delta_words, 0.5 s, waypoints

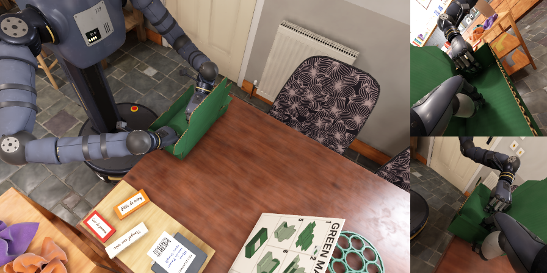R -97 833 493, 4 100 6, 59 -8 80, 17, tips 18 34 122, 21 66 125, 4 67 124, -12 69 121, -28 66 110. L -1 846 605, -1 98 -22, 41 20 89, 0, tips 13 -48 121, 22 -48 125, 4 -49 124, -13 -51 121, -27 -53 109. Base. Camera 1612, 5 84 54, 100 -6 0

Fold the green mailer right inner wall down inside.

R right 3 down 5 near 4 tipaway 0 close 17t497522491i500484495m501491497r500497500l501496499 L right 1 down 23 away 4 tipaway 2t506475486i498516491m501508495r500500500l500499500 B500500500
